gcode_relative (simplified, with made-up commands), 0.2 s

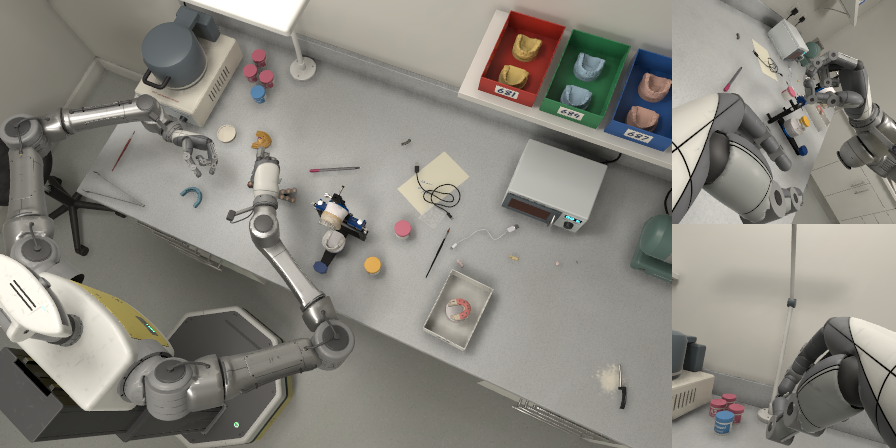R 653 48 215, 39 67 -63, 74 18 65, 0, tips 18 42 122, 19 62 124, 7 49 68, -11 46 60. L 539 171 181, -59 -80 -9, -79 56 26, 10, tips 16 -32 134, 17 -69 135, 7 -47 80, -11 -43 72. Base. Camera 382 -651 1599, 17 28 -95, 62 -78 -12

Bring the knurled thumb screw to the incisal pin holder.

T1 G91 G1 X-25.0 Y6.7 Z2.6 A5.3 B-5.6 C3.4 S0.0
T2 G91 G1 X15.8 Y-14.8 Z9.6 A-3.1 B6.1 C3.4 S10.6
